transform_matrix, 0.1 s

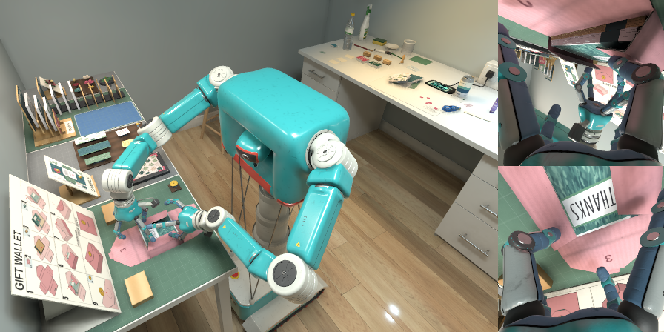R 531 -84 45, 3 0 -100, 94 34 3, 69, tips 0 -41 123, 96 0 109, 0 41 124, -94 0 111. L 423 -29 70, 48 -78 -41, 25 57 -78, 89, tips 0 51 123, 94 0 111, 0 -52 123, -93 0 112. Base. Camera 587 664 881, -43 -62 -66, -82 57 0
right matrix: -0.342 0.939 0.030 0.531 0.940 0.342 -0.004 -0.084 -0.014 0.027 -1.000 0.045; gripper: 0.069; thumb: 0.000 -0.041 0.123; index: 0.096 0.000 0.109; middle: 0.000 0.041 0.124; ring: -0.094 0.000 0.111
left matrix: -0.841 0.255 0.478 0.423 -0.270 0.568 -0.778 -0.029 -0.469 -0.783 -0.408 0.070; gripper: 0.089; thumb: 0.000 0.051 0.123; index: 0.094 0.000 0.111; middle: 0.000 -0.052 0.123; ring: -0.093 0.000 0.112
base: 0.000 0.000 0.000

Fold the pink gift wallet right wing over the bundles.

right matrix: -0.342 0.939 0.032 0.532 0.940 0.342 -0.004 -0.086 -0.015 0.029 -0.999 0.038; gripper: 0.068; thumb: 0.000 -0.040 0.124; ring: -0.096 0.000 0.108
left matrix: -0.842 0.245 0.480 0.425 -0.276 0.569 -0.775 -0.022 -0.463 -0.785 -0.412 0.069; gripper: 0.097; thumb: 0.000 0.059 0.122; index: 0.096 0.000 0.109; ring: -0.096 0.000 0.108
